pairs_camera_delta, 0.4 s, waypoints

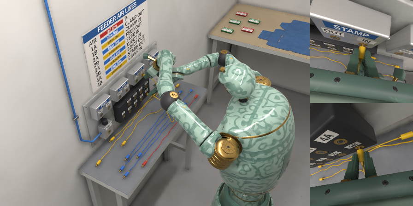R -22 -54 1907, -69 51 51, 49 -20 85, 13. L -44 -152 1785, -49 33 81, 51 -65 57, 13. Base. Camera 1311, -3 -75 -66

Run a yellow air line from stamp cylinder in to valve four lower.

R: position x=-13 y=-3 z=+7 rotation rx=+0.8 ry=-0.2 rz=+1.5 grip=-13 | L: position x=-12 y=-3 z=+7 rotation rx=+0.7 ry=-0.7 rz=+0.7 grip=-13 | base forward=+0 left=+0 turn_left=+0.0
